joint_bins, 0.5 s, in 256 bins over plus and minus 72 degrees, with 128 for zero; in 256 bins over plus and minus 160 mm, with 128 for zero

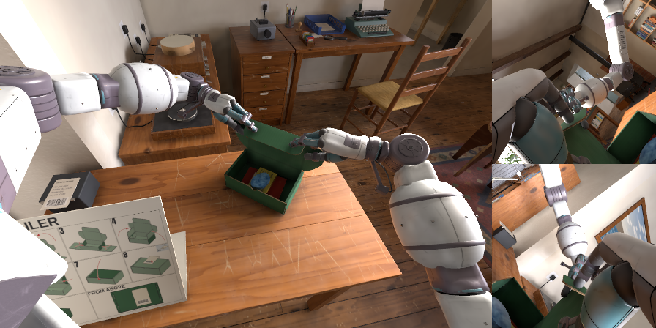R joints 58 20 -34 91 108 -65 -84, 679 110 970, 13 74 -66, -33 66 68, 30, tips 22 25 153, 21 96 155, 9 54 85. L joints 94 61 -92 75 -7 79 52, 685 308 970, 12 -74 -66, 33 65 -68, 36, tips 21 -20 153, 21 -98 155, 8 -54 93. Torso joints 477. Base. Head 29 48. Camera 185 37 1437, 58 32 -75, 48 -88 0

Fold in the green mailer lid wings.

131 134 122 139 111 136 147 123 128 114 128 129 144 128 128 128 132 134 135 126 140 117 110 137 127 128 140 128 129 112 127 128 128 128 128 128 128 128 128 128
